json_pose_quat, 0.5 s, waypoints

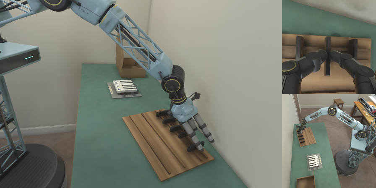R 1025 44 75, 40 18 -90, 59 -80 11, 3, tips 0 -15 175, 30 107 171, 0 11 177, -30 112 168. Base. Camera 879 -593 555, -12 87 -47, 98 18 10
{"arm": {"position": [1.025, 0.044, 0.075], "rotation": [0.020, -0.922, -0.315, -0.225], "gripper": 0.003, "thumb": [0.000, -0.015, 0.175], "index": [0.030, 0.107, 0.171], "middle": [0.000, 0.011, 0.177], "ring": [-0.030, 0.112, 0.168]}, "base": [0.000, 0.000, 0.000]}

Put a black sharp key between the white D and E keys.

{"arm": {"position": [1.025, 0.043, 0.088], "rotation": [0.020, -0.920, -0.319, -0.226], "gripper": 0.000, "thumb": [0.000, 0.002, 0.167], "index": [0.030, 0.104, 0.173], "middle": [0.000, -0.016, 0.163], "ring": [-0.030, 0.099, 0.175]}}
